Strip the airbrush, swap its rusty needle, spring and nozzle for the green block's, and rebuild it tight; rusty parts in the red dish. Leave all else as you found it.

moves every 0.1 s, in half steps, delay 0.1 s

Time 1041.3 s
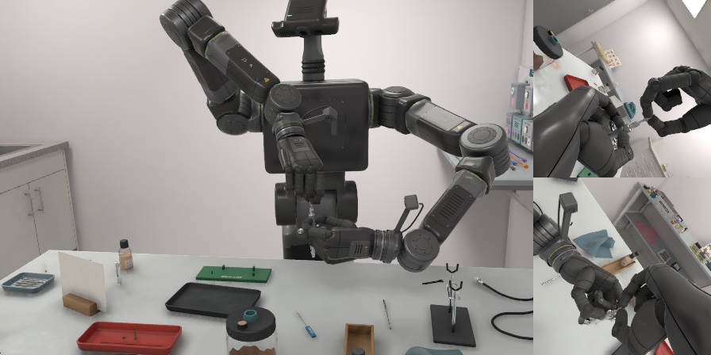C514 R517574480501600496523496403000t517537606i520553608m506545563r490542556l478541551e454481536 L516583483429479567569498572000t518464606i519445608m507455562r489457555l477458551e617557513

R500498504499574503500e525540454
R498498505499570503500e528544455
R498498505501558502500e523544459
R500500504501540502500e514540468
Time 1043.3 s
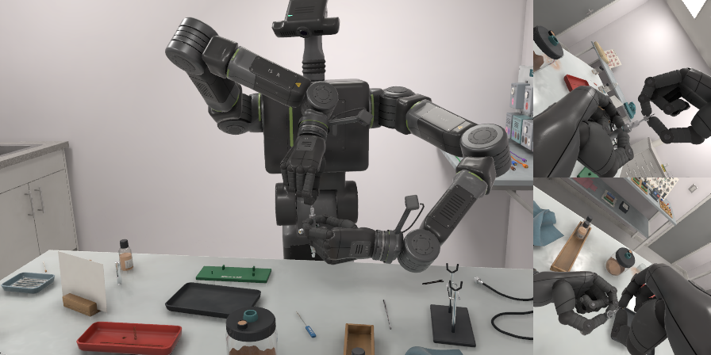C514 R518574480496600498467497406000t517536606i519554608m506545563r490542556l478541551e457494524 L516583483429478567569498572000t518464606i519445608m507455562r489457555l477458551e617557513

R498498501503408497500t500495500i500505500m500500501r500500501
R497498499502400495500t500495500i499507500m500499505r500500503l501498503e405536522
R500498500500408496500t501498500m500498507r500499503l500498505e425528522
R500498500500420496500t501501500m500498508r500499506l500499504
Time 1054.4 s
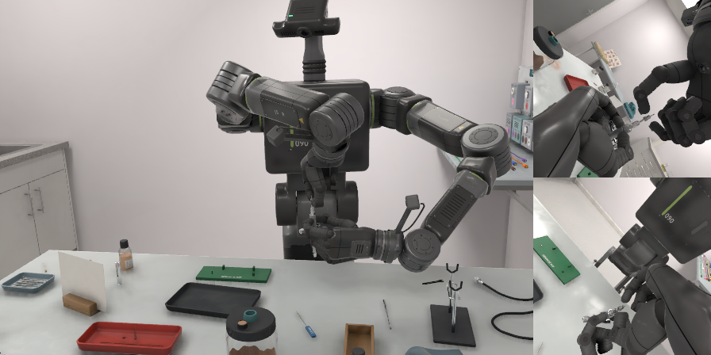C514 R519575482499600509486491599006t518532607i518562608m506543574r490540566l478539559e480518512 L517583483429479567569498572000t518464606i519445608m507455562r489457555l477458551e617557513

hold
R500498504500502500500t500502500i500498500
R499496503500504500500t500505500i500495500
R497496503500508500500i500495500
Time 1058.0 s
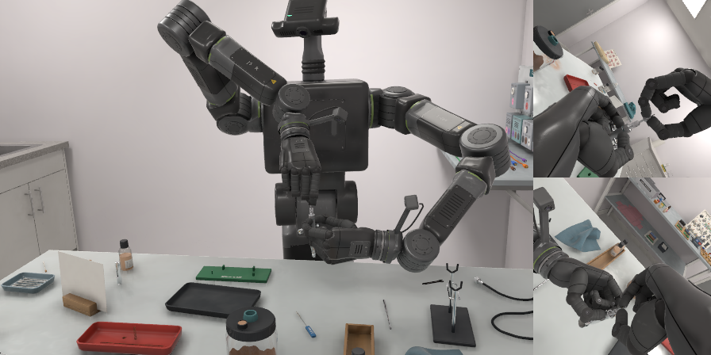C514 R517575480501600497503497400000t517537606i519553608m507544566r490542559l479541554e454485533 L516583483429479567569498572000t518464606i519445608m507455562r489457555l477458551e617557513

R500498504501562502500t501505498i501495497e529540461
R500498504501550502500m500500498r500501498e519542463
R500498504501530502500t501506498i501494497
Rl500500499
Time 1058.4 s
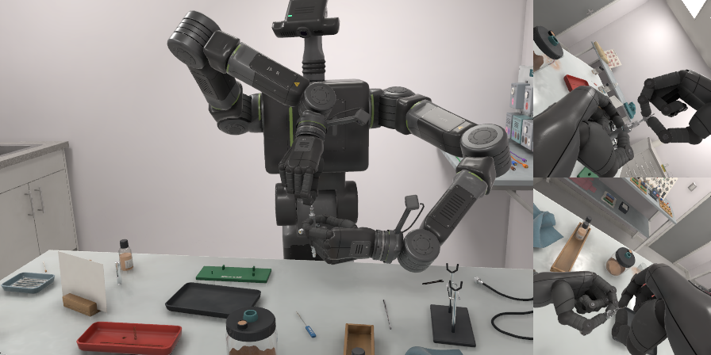C514 R517575481498600497459496409000t517537606i520553608m507545564r490543557l478542552e460492525 L516583483429478567569498572000t518464606i519445608m507455562r489457555l477458551e617557513

hold
hold
R499500503500498500500t501503499i500497498e492514492
R500500500503494501500t500501500i500499500e484520489
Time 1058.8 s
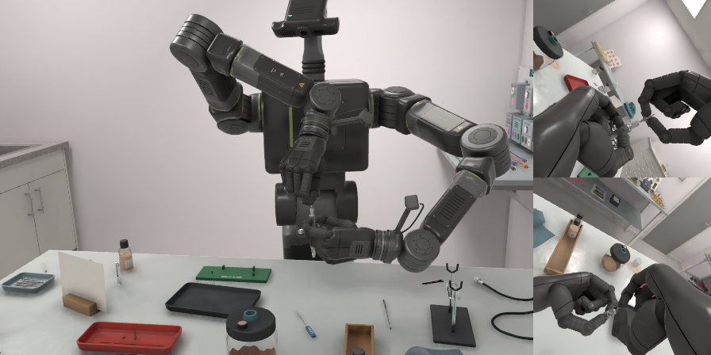C514 R517575481497600497455496411000t517537607i520553608m507545563r490543556l478542551e461493524 L516583483429479567569498572000t518464606i519445608m507455562r489457555l477458551e617557513

R499500498503480501500t500499500i500501500e471526489
R497500499500466500500t500498500i500502500
R498500501499444498500t500497500i500503500
R498498501500422496500t500497500i500503500
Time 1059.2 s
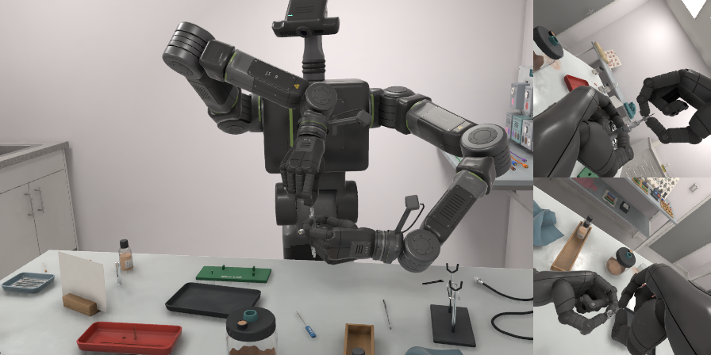C514 R517575480497600498467497406000t517536607i520554609m507545563r490543556l478542551e455497523 L516583482429478567569498572000t518464606i519445608m507455562r489457555l477458551e617557513

R498498501500406496500t500494500i499508499m500499504r500499502l500500502e403530523
R498498501500400496500t501496500m500499506r500498506l500499503
R500498500500406496500t501499500m500500506r500499504l501498506
R502498499500416496500t500501500i499501500m500500506r500497504l500499503
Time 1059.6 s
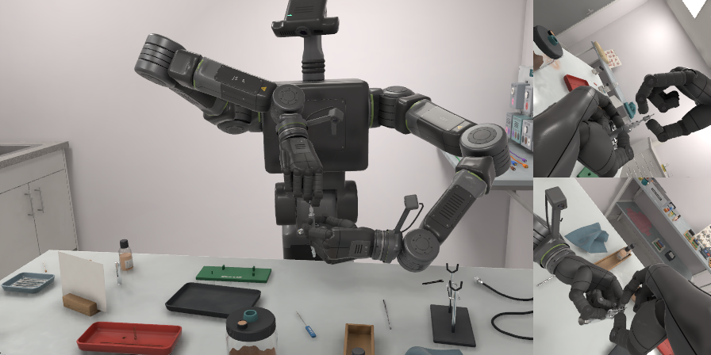C514 R517575480501600498528498404007t517530607i519561608m507544566r490542559l478541552e438502527 L516583483429479567569498572000t518464606i519445608m507455562r489457555l477458551e617557513

R502498499500424496500m500500505r500498504
R504496500500426496500m499500504l500500502
R504496500498430496500e474572490
R503498501498428496500r500501501e483606477
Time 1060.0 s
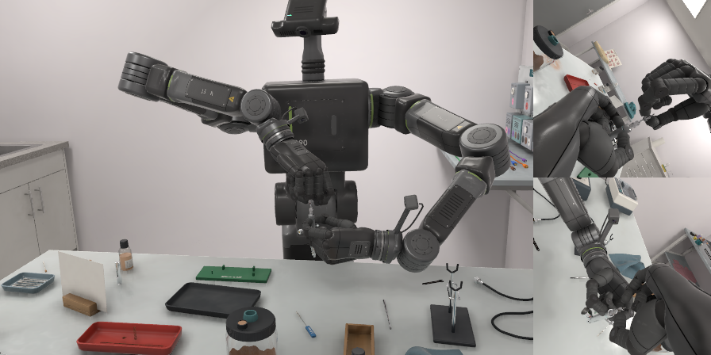C514 R518575480504600500575497434006t517531607i518562608m507543573r490539564l478540556e428511529 L516583483429479567569498572000t518464606i519445608m507455562r489457555l477458551e617557513

R501500502499420498500m500500501r500501501l500500502e498624470
R501500502501410497500r500501501e526608465 Le500496500
R502500504501400497500
R504496505500396496500l501499501
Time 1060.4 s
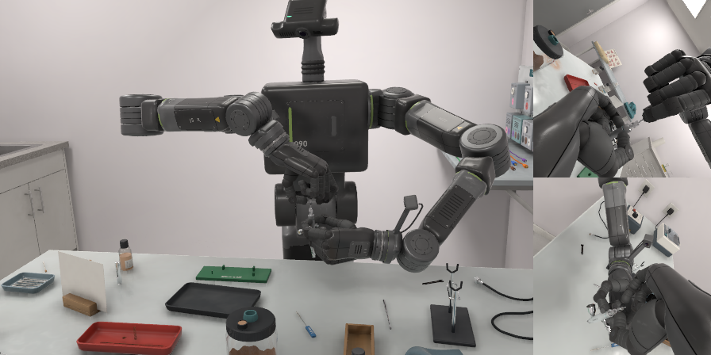C514 R518575480505600503599495484006t517531607i518562608m506543574r490540565l478540559e428533523 L516583483429479567569498572000t518464606i519445608m507455562r489457555l477458551e617557513

R505498507500392496500
R505498507498392496500e604508454
R504498505498392496500e615484458
R502498505498392496500
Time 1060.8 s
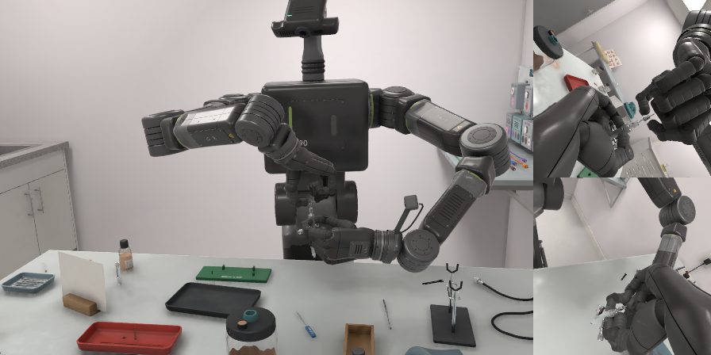C514 R519575481505600508583491556006t517531607i518562608m506543574r490540566l479539560e445540514 L516583483429479567569498572000t518464606i519445608m507455562r489457555l477458551e617557513

R501496506499408498500e604480478
R500496504498428501500e582470488
R497496503498438501500e569444498
R498500505500442500500e570422506
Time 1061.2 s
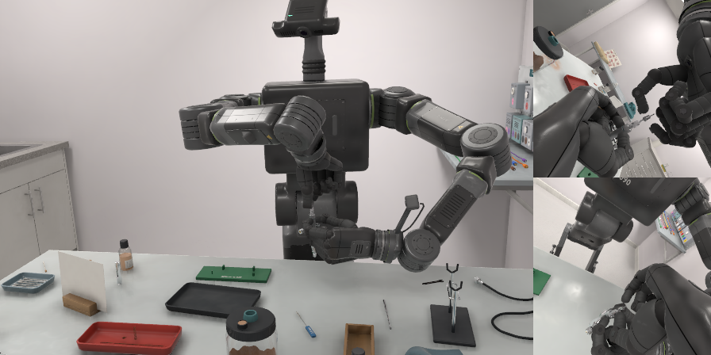C514 R519575481502599510531490594006t517531607i518562608m506543574r490540566l479539560e465535509 L516583483429478567569498572000t518464606i519445608m507455562r489457555l477458551e617556513

R498498505499442498500e578410514
R497496503497448499500e575424517
R496496502497468499500e549458511
hold
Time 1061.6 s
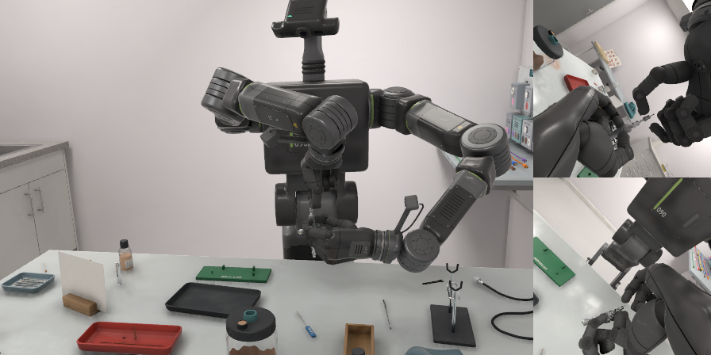C514 R519575482499599510491490599006t517531607i518562608m506543574r490540566l479539560e479519511 L516583483429479567569498572000t518464606i519445608m507455562r489457555l477458551e617557513

hold
hold
hold
hold
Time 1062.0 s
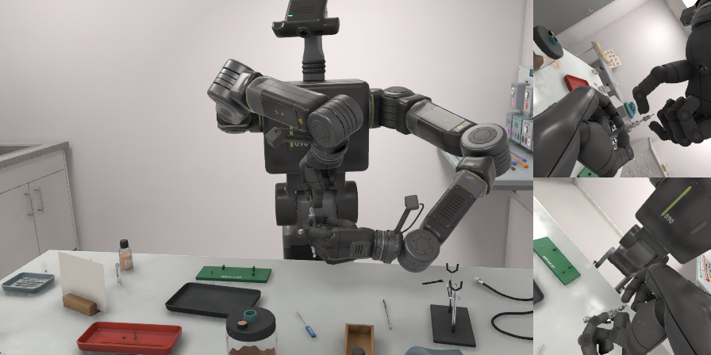C514 R519575481499600510486490599006t517531607i518562608m506543574r490540566l479539560e481517512 L516583483429479567569498572000t518464606i519445608m507455562r489457555l477458551e617557513

hold
R498496505
R498496505
R497498503500500500500
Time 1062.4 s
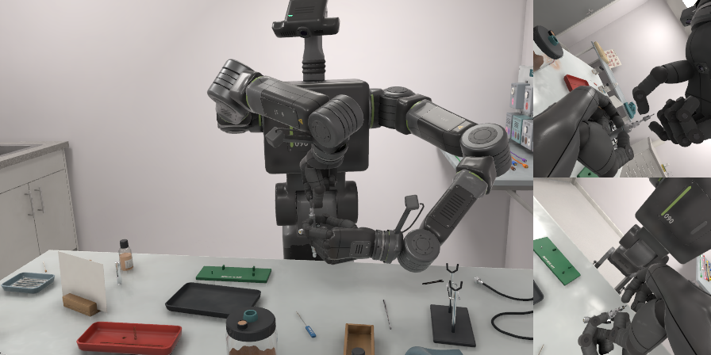C514 R519575482499600510486490599006t517531607i518562608m506543574r490540566l479539560e481517512 L516583483429479567569498572000t518464606i519445608m507455562r489457555l477458551e617557513

hold
R499498503
hold
Rt500505500i500495500
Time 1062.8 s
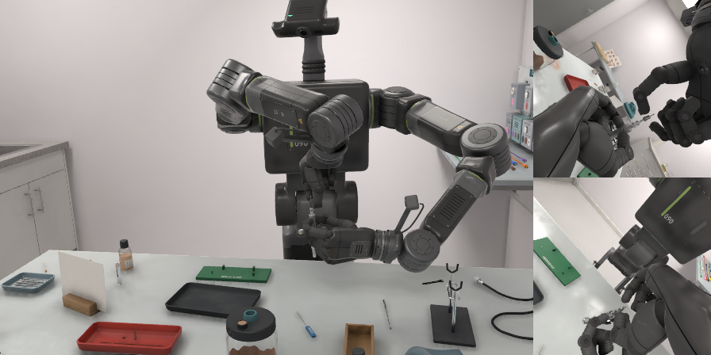C514 R519575482499600510486490599006t517531607i518562608m506543574r490540566l479539560e481517512 L516583483429479567569498572000t518464606i519445608m507455562r489457555l477458551e617557513

R497498503499502498500
R497498503498506496500i500495500
R497498503499508498500i500495500e486508498
R499498503500516500500t500501500i500495500e479518496
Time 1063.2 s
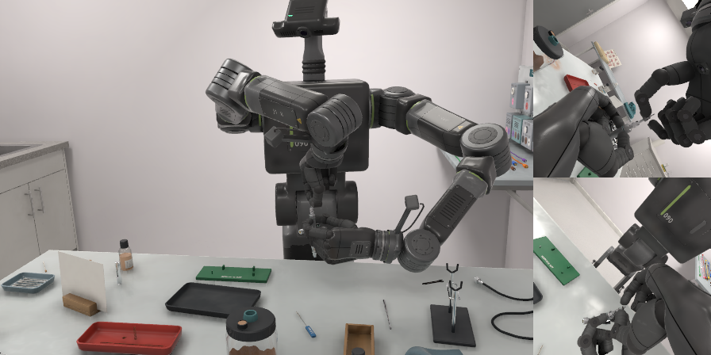C514 R519575482500600509488491599000t517536607i518558608m506543574r490540566l479539560e480516512 L516583483429479567569498572000t518464606i519445608m507455562r489457555l477458551e617557513

R498498501500528500500t500501500i501495500
R498498501500546500500t500503500i500496500e454520494
R498498501501560502500t500500498i500498498e435528496
R496498502501570502500t501502497i501497497m500500497r500500498l500500498e419532499
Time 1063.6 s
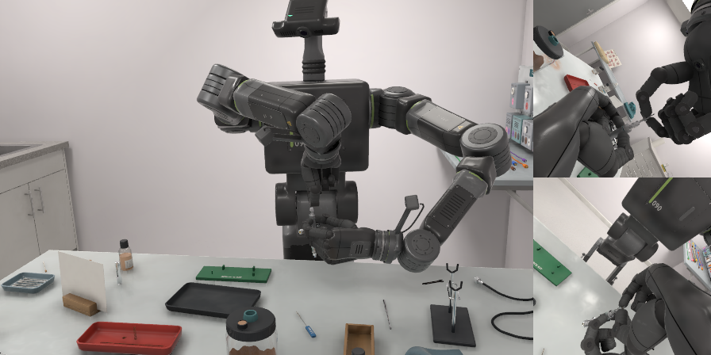C514 R519575482501600509507491599000t517537607i519554609m506543574r490540566l479539560e474519511 L516583483429479567569498572000t518464606i519445608m507455562r489457555l477458551e617557513

R496498502501574502500t501503497i501496496r500500497l501500497e412534504
R496498502501574502500i501496498m500500497e413530510
R497498499501572502500t501505498i501495498m500500497r500500497l501501497e419528514
R498498501501572502500m500500497r500500497
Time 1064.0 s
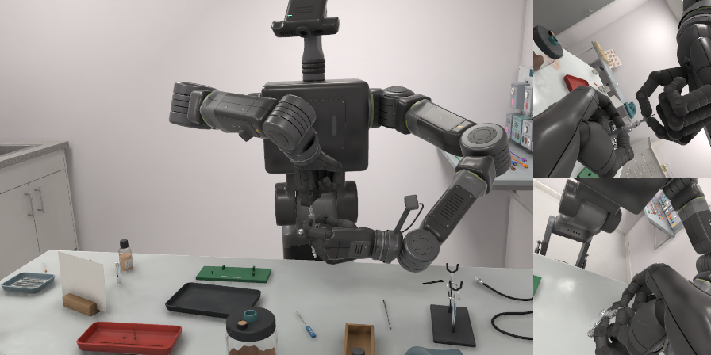C514 R519575481504600508556491583000t517536605i519553607m506544571r490540563l479539557e456526512 L516583483429479567569498572000t518464606i519445608m507455562r489457555l477458551e617557513

R498498501500572500500m500500497l500500498
R498498501500572500500m500500497r499500497l500500498
R498498501501572502500e437476535
R498498501499574503500m500500497r500501497l500501498
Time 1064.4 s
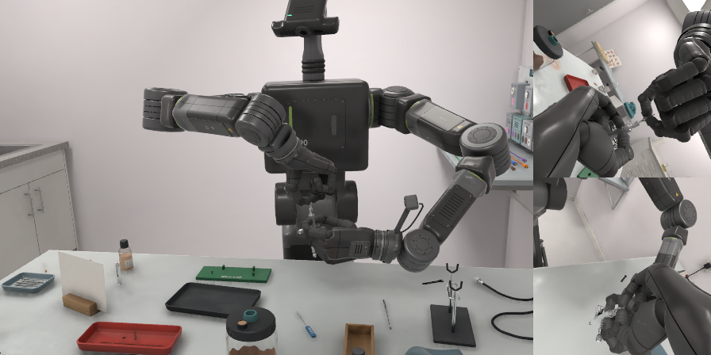C514 R519575481507600506589491544000t517536606i520553608m506544567r490540560l479539554e440527517 L516583483429479567569498572000t518464606i519445608m507455562r489457555l477458551e617557513

R496498502499574503500
R497498503501574502500t501506498m500500497r500501498l500501498e462454537
R499498503501572502500
R499498503501572502500e498418534
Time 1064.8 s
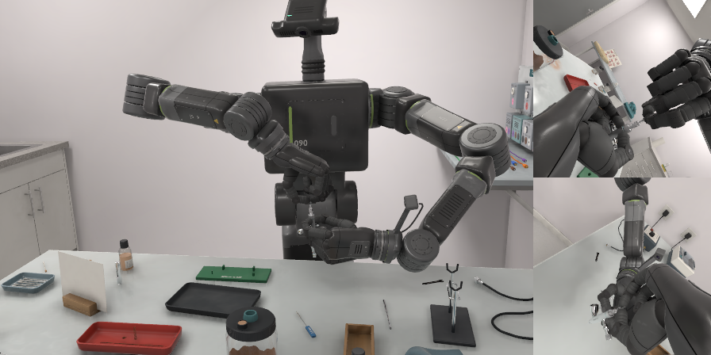C514 R518575480507600503600493493000t517536606i520553608m506544564r490541557l479541552e430519525 L516583483429479567569498572000t518464606i519445608m507455562r489457555l477458551e617557513

R499500503501572502500m500501499r500501499l500501499
R502498504501570502500e556376537
R502500504501566502500
R499498503501560502500
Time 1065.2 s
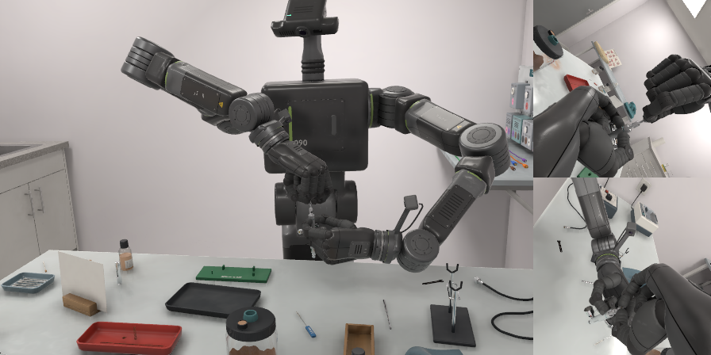C514 R518575480506600500584495445000t517537606i520553608m506544563r490542556l478542551e434499532 L516583483429479567569498572000t518464606i519445608m507455562r489457555l477458551e617557513

R499498503501548502500e608406537
R499498503501540502500e565454519
R499500503501536502500e526486504
R496500502501538502500e504504494
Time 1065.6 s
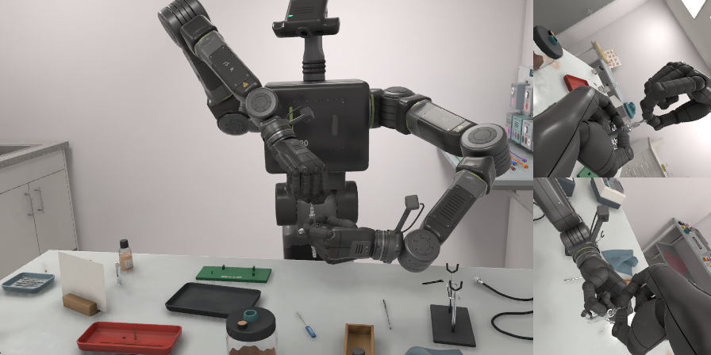C514 R518575480505600498559496419000t517537606i520553608m506545563r490542556l478542551e453479539 L517583483429478567569498572000t518464606i519445608m507455562r489457555l477458551e617557513

R496500502501552502500e490520483
R499498503499566503500e492528471
R502496504499572503500e504532463
R502498504499574503500e517536460
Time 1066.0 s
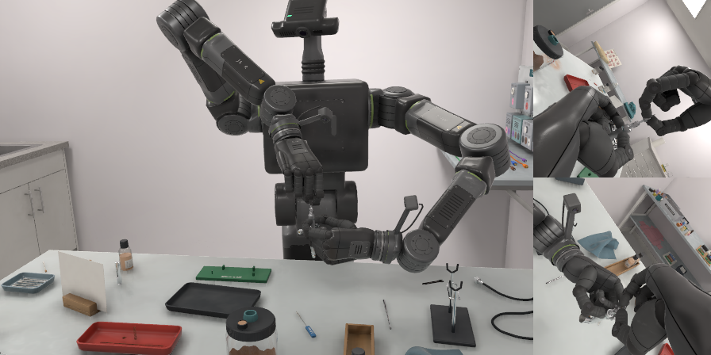C514 R517575480503600497527497404000t517537606i520553608m506545563r490542556l478542551e452482536 L516583483429479567569498572000t518464606i519445608m507455562r489457555l477458551e617557513

R500500504501574502500e531530462
R501500506501572502500e538532461
R501498506501560502500e531536462
R500500504501546502500e520540465
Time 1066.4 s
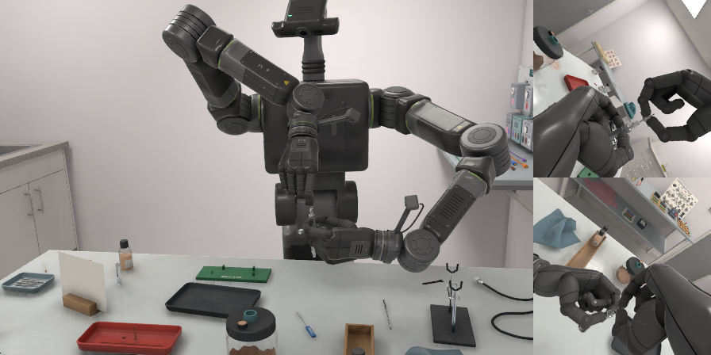C514 R517575481500600496476496403000t517537606i520553608m506545563r490542556l478542551e458488529 L516583483429478567569498572000t518464606i519445608m507455562r489457555l477458551e617557513

R499498503501528502500
hold
hold
hold
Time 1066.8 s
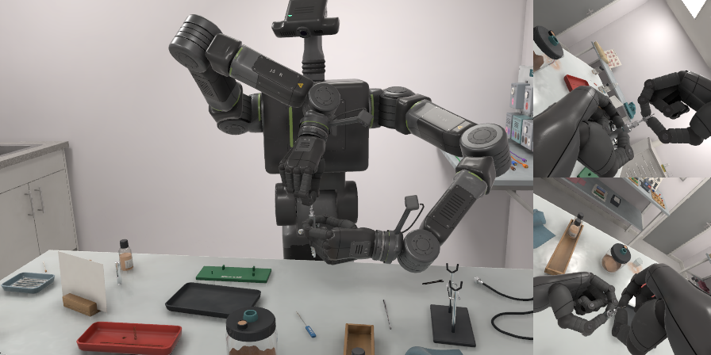C514 R517575481498600497455497411000t517537606i520553608m506545563r490542556l478542551e460493524 L516583483429478567569498572000t518464606i519445608m507455562r489457555l477458551e617557513

R499498503503498501500t501503499i500497499e494514492
R501500502503494501500t499500500i500499500e486520489
R500500500501482502500t500499500i500501500e472524491
R500498500500466500500t500498500i500502500
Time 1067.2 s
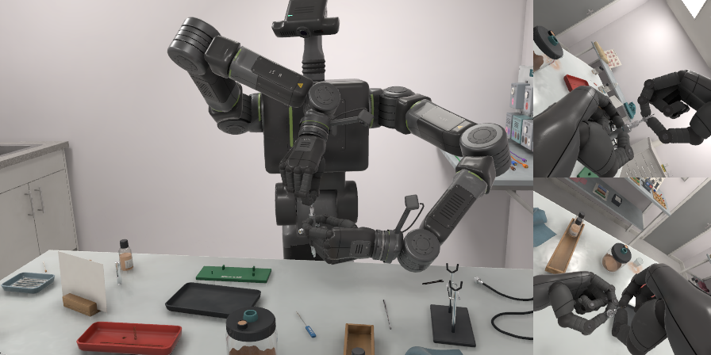C514 R517575481498600498456497410000t517537606i519553609m506545563r490542556l478542551e459495523 L516583483429479567569498572000t518464606i519445608m507455562r489457555l477458551e617557513

R498498501501442497500t501497500i500503500
R498496501500422496500t500497500i500503500
R498498501500406496500t500495501i499507500m500499504r500500503l500499503e405530522
R498500501500400496500t500498500i499506499m500498507r500499504
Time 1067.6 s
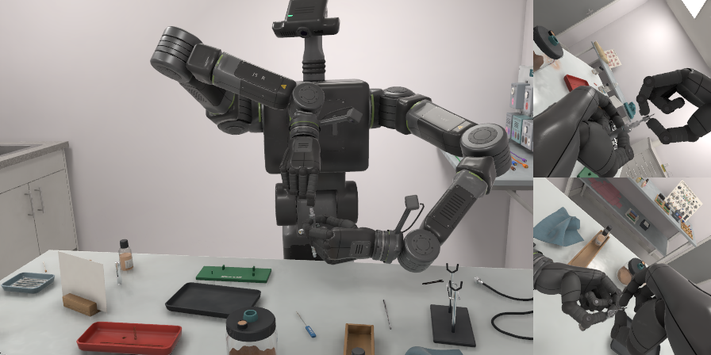C514 R518575480499600498493498400001t517534606i519556609m506545563r490542556l478542551e447499524 L516583483429478567569498572000t518464606i519445608m507455562r489457555l477458551e617557513

R500498500498406496500m500499509r500498508l501498506e423536523
R502498499498416496500l500499503
R502498499500422496500m500501504l500500503
R502498499500426496500m500501503r500500502l500500502
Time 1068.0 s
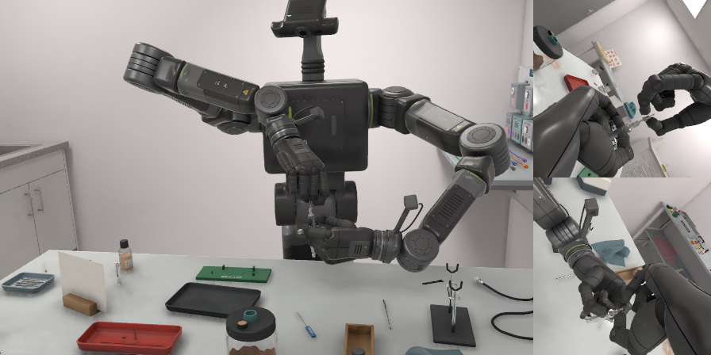C514 R518575480502600499555498417005t517532606i518562608m506543571r490540563l479540556e432506529 L516583483429479567569498572000t518464606i519445608m507455562r489457555l477458551e617557513

R503496501500430496500r500500502e473576488
R503498501498428496500m500500501l501499502e480606478
R503500501499418498500e501628467
R501500502499410498500
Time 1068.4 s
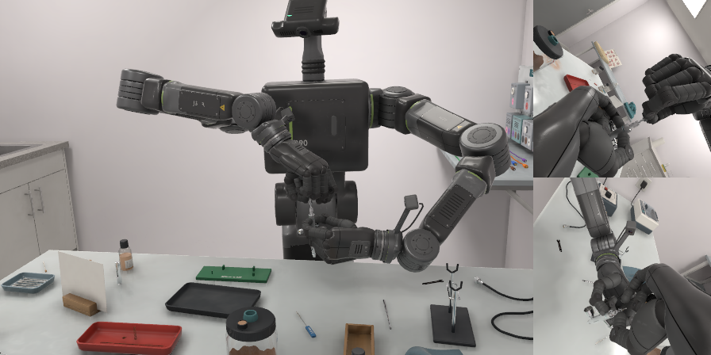C514 R518575480505600501589496455006t517532606i518562608m506544574r490540566l479540558e426521527 L516583483429479567569498572000t518464606i519445608m507455562r489457555l477458551e617557513

R504500505500404496500
R504498505500396496500
R505498507500392496500
R505496507500392496500
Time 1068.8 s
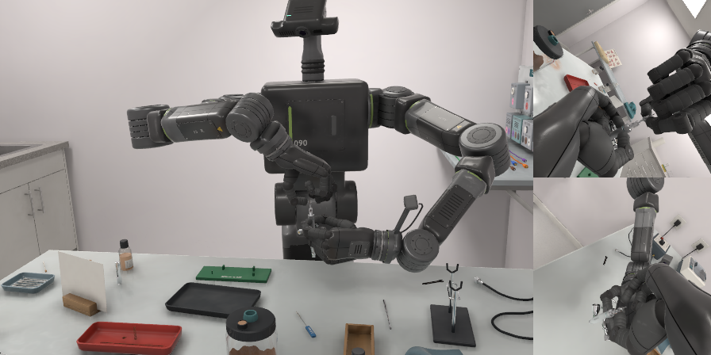C514 R518575480506600505598493521006t517532606i518562608m506544574r490540566l479539559e435537519 L516583483429479567569498572000t518464606i519445608m507455562r489457555l477458551e617557513

R504498505498392496500e617494457
R502498505498394496500
R501496506499408498500e604476478
R501498506498428501500e582466488 Le497502499
